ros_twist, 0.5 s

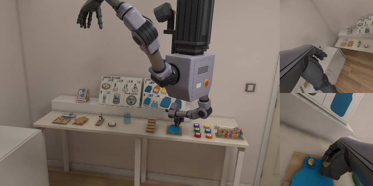R 345 -451 892, -1 0 -100, 14 -99 0, 23, tips 14 28 125, 22 66 125, 5 65 125, -11 40 66, -27 38 60. L 293 484 1753, 0 0 -100, -100 0 0, 96, tips 15 12 123, 26 -105 124, 5 -106 125, -16 -106 122, -40 -102 103. Base. Camera -720 1244 1783, 64 -71 -29, -74 -67 2

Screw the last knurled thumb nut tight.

right_twist: {linear: {x: -0.002, y: 0.002, z: 0.001}, angular: {x: -0.01, y: -0.01, z: 0.01}}
right_gripper: {position: 0.009}
right_thumb: {thumb_x: 0.001, thumb_y: 0.018, thumb_z: 0.002}
right_index: {index_x: -0.001, index_y: -0.014, index_z: 0.000}
right_middle: {middle_x: 0.000, middle_y: -0.018, middle_z: 0.001}
right_ring: {ring_x: 0.000, ring_y: 0.000, ring_z: 0.000}
right_little: {little_x: 0.000, little_y: 0.000, little_z: 0.000}
left_twist: {linear: {x: 0.000, y: 0.000, z: 0.000}, angular: {x: 0.00, y: 0.00, z: 0.00}}
left_gripper: {position: 0.096}
left_thumb: {thumb_x: 0.000, thumb_y: 0.000, thumb_z: 0.000}
left_index: {index_x: 0.000, index_y: 0.000, index_z: 0.000}
left_middle: {middle_x: 0.000, middle_y: 0.000, middle_z: 0.000}
left_ring: {ring_x: 0.000, ring_y: 0.000, ring_z: 0.000}
left_little: {little_x: 0.000, little_y: 0.000, little_z: 0.000}
cmd_vel: {linear: {x: 0.000, y: 0.000}, angular: {z: 0.000}}
